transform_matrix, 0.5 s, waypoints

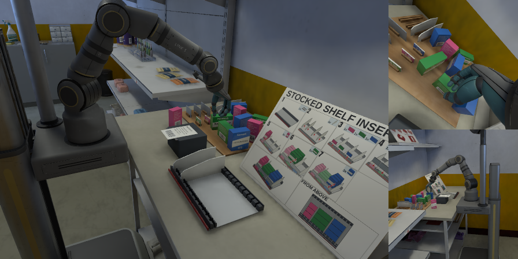R 528 -84 117, -17 7 -98, 98 -2 -17, 13, tips 12 26 105, 18 53 105, 3 52 105. Base. Camera 45 -867 495, 39 81 -44, 90 -43 3
matrix: 0.037 0.985 -0.171 0.528 0.997 -0.025 0.074 -0.084 0.068 -0.173 -0.983 0.117; gripper: 0.013; thumb: 0.012 0.026 0.105; index: 0.018 0.053 0.105; middle: 0.003 0.052 0.105
base: 0.000 0.000 0.000

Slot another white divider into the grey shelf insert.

matrix: 0.661 0.750 0.023 0.595 0.716 -0.640 0.280 -0.002 0.224 -0.169 -0.960 0.118; gripper: 0.014; index: 0.018 0.052 0.105
